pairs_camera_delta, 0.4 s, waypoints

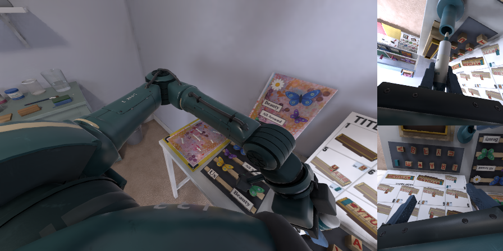R 437 103 204, 0 73 68, -85 -36 39, 110. L 253 203 246, 57 81 15, 60 -54 59, 23. Base. Camera 483, 0 -73 -68

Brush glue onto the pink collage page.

R: position x=+0 y=+0 z=+0 | L: position x=+3 y=+25 z=+19 rotation rx=-0.1 ry=+0.0 rz=-0.2 grip=-10 | base forward=+0 left=+0 turn_left=+0.0
